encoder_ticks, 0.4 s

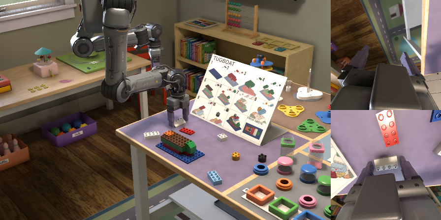R joints -9 1 -45 93 53 -83 50, 280 -43 20, 0 0 -100, -85 -52 0, 77. L joints -33 -2 9 131 19 -99 -27, 233 315 139, 0 0 -100, 0 -100 0, 94. Torso joints 625. Base. Camera -49 -1820 952, 14 89 -44, 99 -17 -3
1944,2065,1537,3112,2651,1100,2620,77,1676,2020,2150,3538,2259,925,1738,94,625,0,0,2048

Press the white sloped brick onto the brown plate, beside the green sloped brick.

1943,2064,1537,3111,2650,1102,2620,37,1676,2020,2150,3538,2259,925,1738,94,625,0,0,2048
